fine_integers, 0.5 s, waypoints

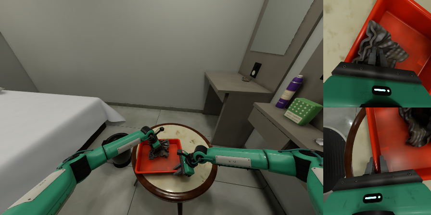R 494 -85 510, 0 58 -82, 100 3 3, 17. L 676 5 497, 17 -42 -89, -92 -38 1, 9. Base. Head 0 32. Camera 144 0 1182, 85 0 -53, 0 -100 0
49373,-8495,51002,-18374,-19130,-6127,1681,67592,467,49665,23526,-15666,5488,870,0,0,0,-5,5510

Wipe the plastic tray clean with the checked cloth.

49253,-8550,50865,-18393,-18971,-5726,41,66029,-9558,49142,24197,-16109,4340,451,0,4,2,-5,5512
